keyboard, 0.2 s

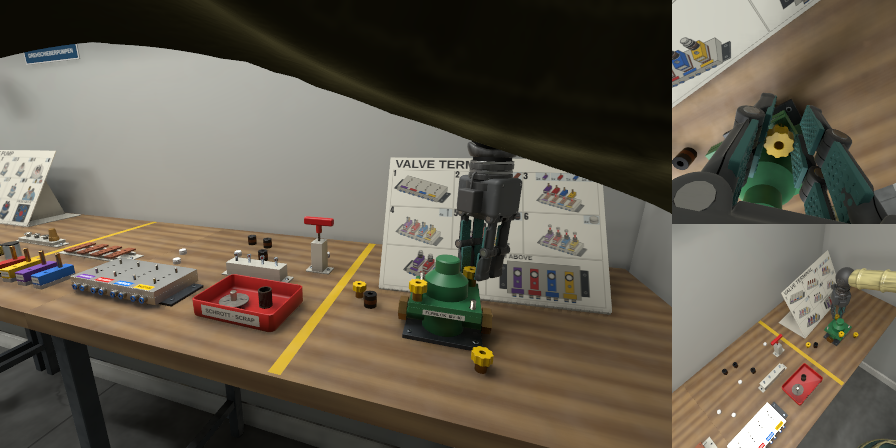R 241 215 525, -1 100 -1, 43 -1 -90, 27. Base. Camera 321, 0 26 96, 100 1 0

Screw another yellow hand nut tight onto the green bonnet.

> d1 s1 e3 x10
